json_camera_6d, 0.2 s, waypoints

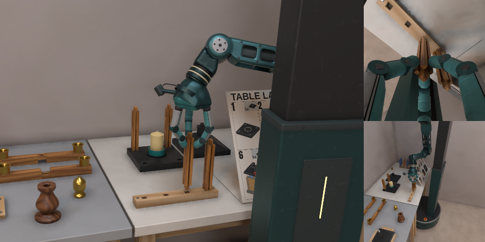R 20 51 1222, -5 95 31, 81 -14 57, 19, tips 0 -18 152, 14 8 152, -16 9 152. Base. Camera 1350, 5 -95 -31
{"arm": {"position": [0.020, 0.051, 1.222], "rotation": [-0.584, -0.279, 0.762, 0.810, -0.143, 0.568], "gripper": 0.019, "thumb": [0.000, -0.018, 0.152], "index": [0.014, 0.008, 0.152], "middle": [-0.016, 0.009, 0.152]}, "base": [0.000, 0.000, 0.000]}

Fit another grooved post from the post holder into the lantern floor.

{"arm": {"position": [0.002, 0.022, 1.234], "rotation": [-0.584, -0.282, 0.762, 0.810, -0.140, 0.569], "gripper": 0.004, "thumb": [0.000, -0.013, 0.150], "index": [0.007, 0.004, 0.149], "middle": [-0.010, 0.006, 0.149]}, "base": [0.000, 0.000, 0.000]}
